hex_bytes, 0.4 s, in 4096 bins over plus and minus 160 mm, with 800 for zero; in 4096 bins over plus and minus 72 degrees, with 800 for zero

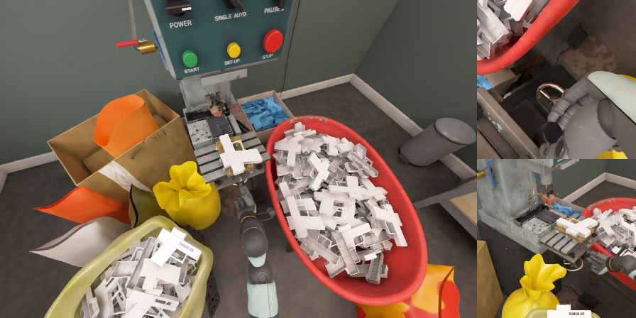R 16 642 253, -35 0 94, 26 96 10, 26, tips 15 24 125, 22 65 126, 5 64 126, -11 40 66, -27 38 59. Base. Camera 1308, 0 86 52, 100 0 0

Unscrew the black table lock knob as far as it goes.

8027FC8007FD7FF7F9ED882095E77D7FA7467BB8007827BD7FE7FF7C27FE8037DE800800800
